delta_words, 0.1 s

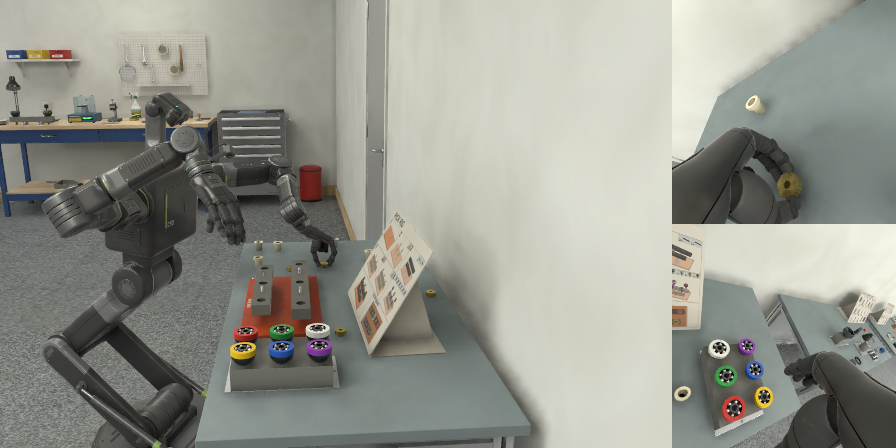R -256 385 1346, 0 100 0, 72 0 -70, 96, tips 15 -12 123, 21 106 124, 4 106 125, -13 107 122, -28 104 102. L -48 686 2020, 0 100 1, -91 0 -42, 22, tips 15 -29 124, 23 -67 125, 6 -66 125, -10 -40 62, -21 -40 56. Base. Camera 706, 0 26 97, 100 1 0

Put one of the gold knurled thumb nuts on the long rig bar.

R right 0 tipaway 0 L up 19 near 1 tipnear 1 ccw 2 close 15t501487497i499508499m500507498r500500498l500500499 B500500500
